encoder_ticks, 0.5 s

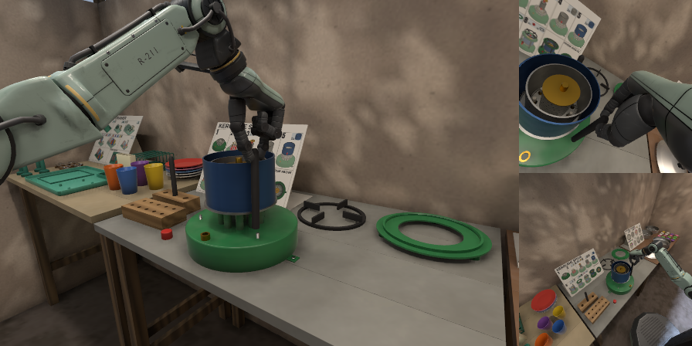R joints -11 -3 127 -4 -87 5, 512 92 250, 0 0 -100, 100 9 0, 3, tips 19 41 148, 21 71 150, 8 54 76, -14 51 67. Torso joints 778. Base. Camera 169 -381 357, 58 78 -25, 80 -60 -3
1921,2009,3490,2007,1061,2104,3,19,41,148,21,71,150,8,54,76,-14,51,67,778,0,0,2048

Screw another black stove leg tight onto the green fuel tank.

1920,2005,3482,2006,1075,2105,0,21,54,144,23,58,145,8,54,76,-14,51,67,778,0,0,2048
